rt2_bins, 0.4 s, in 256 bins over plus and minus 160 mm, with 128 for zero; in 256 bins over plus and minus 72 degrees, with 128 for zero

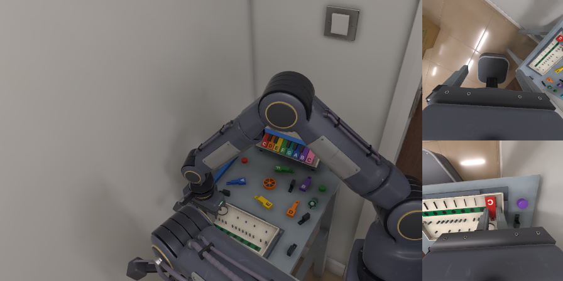R 519 -309 26, 0 1 -100, 89 -46 0, 15. L 444 39 264, 0 0 -100, 0 -100 0, 110. Base. Camera 324 285 901, 18 -71 -68, -98 -13 -12

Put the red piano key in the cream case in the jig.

0 128 128 128 128 128 128 185 128 128 128 128 128 128 0 128 128 128
